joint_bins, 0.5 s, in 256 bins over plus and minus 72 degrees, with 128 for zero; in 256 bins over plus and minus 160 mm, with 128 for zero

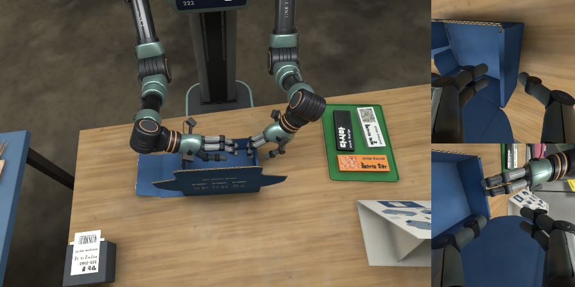R joints 41 -6 73 58 -95 -66, 620 18 180, 7 89 -45, 3 45 89, 50, tips 0 -34 146, 12 33 147, -12 33 147. L joints 32 -1 90 28 -108 -78, 590 120 92, 17 -47 -87, 7 88 -47, 44, tips 0 31 145, 12 -30 146, -12 -30 146. Torso joints 661. Base. Camera 952 6 922, -44 -3 -90, 5 100 -5

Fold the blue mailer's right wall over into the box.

122 155 133 153 125 125 102 128 128 128 128 128 128 128 128 128 133 150 80 207 149 112 90 128 128 128 128 128 128 128 128 128 128 128 128 128
